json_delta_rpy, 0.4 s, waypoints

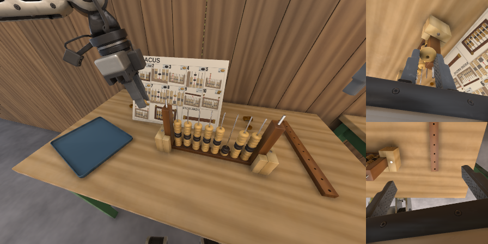R 370 -409 286, 0 0 -100, 0 -100 0, 110. L 412 117 228, 1 -24 -97, 100 4 0, 25. Base. Head 1 41. Camera 124 2 400, 76 1 -66, 2 -100 0

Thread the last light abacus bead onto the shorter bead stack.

{"right": {"position": {"x": -0.3, "y": -0.3, "z": 0.6}, "rotation": {"roll": 0.1, "pitch": 0.0, "yaw": 0.0}}, "left": {"position": {"x": -7.7, "y": -100.4, "z": 15.5}, "rotation": {"roll": -0.3, "pitch": 0.1, "yaw": -3.8}, "grip": 0.16}, "base": {"forward": -0.1, "left": 0.0, "turn_left": 0.0}}
